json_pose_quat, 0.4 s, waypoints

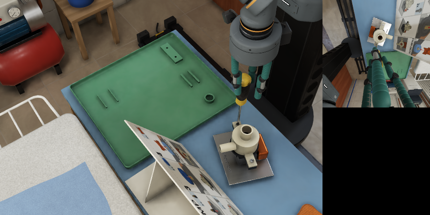R 465 303 1075, -6 -1 -100, 78 63 -6, 38. Base. Camera 933 727 1862, -28 -51 -81, -83 55 -6
{"arm": {"position": [0.465, 0.303, 1.075], "rotation": [0.024, -0.432, -0.901, 0.019], "gripper": 0.038}, "base": [0.000, 0.000, 0.000]}

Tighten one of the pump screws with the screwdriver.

{"arm": {"position": [0.478, 0.300, 1.072], "rotation": [0.027, -0.755, -0.655, 0.014], "gripper": 0.029}}
